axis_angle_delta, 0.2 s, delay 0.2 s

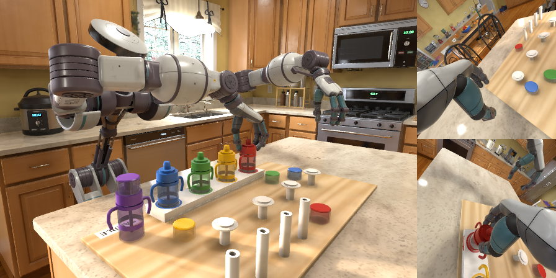R 654 179 134, -1 0 -100, 47 88 0, 49, tips 21 23 153, 34 91 154, 8 93 154. L 844 426 224, 0 0 -100, -87 49 0, 71, tips 21 -12 153, 34 -103 155, 9 -104 154. Base. Camera 1218 -667 373, -65 73 -21, 74 67 0

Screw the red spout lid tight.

right position: 0.0 -0.1 -0.8; rotation: -0.01 0.00 -1.00 36.7; gripper: 3.4; thumb: 0.4 3.6 -1.0; index: -0.2 -1.8 -0.4; middle: 0.0 -1.9 -0.6
left position: 0.1 0.0 -0.1; rotation: 0.51 0.85 0.09 0.1; gripper: 7.2; thumb: 0.0 0.0 0.0; index: 0.0 0.0 0.0; middle: 0.0 0.0 0.0
base: 0.0 0.0 0.0
